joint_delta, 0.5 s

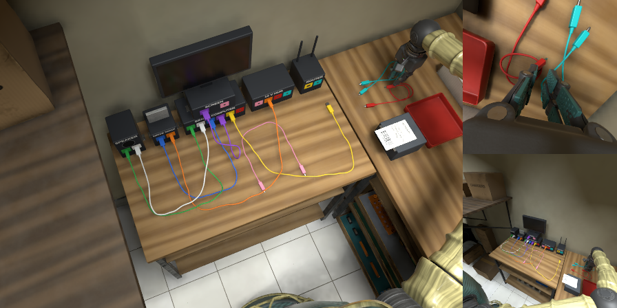R joints 128 59 26 74 -61 -68 -100, 763 -705 55, 0 0 -100, 99 14 0, 20. Torso joints 535. Camera 206 136 1320, 36 -13 -92, -36 -93 -1

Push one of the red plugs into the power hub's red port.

R572507464607474511677500 T498
